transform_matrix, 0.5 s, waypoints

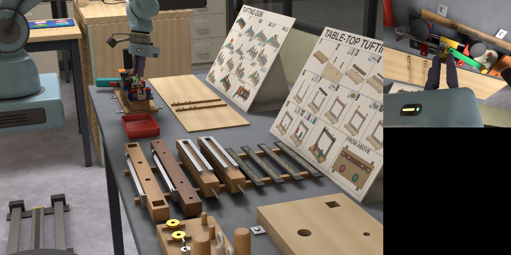R 417 114 860, -18 -10 -98, -49 87 0, 12. Base. Camera 177 -1427 1218, 24 91 -33, 96 -27 -4
matrix: -0.851 -0.492 -0.183 0.417 -0.482 0.871 -0.101 0.114 0.209 0.002 -0.978 0.860; gripper: 0.012
base: 0.000 0.000 0.000

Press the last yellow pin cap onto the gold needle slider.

matrix: -0.851 -0.493 -0.183 0.411 -0.483 0.870 -0.100 0.127 0.209 0.003 -0.978 0.857; gripper: 0.008
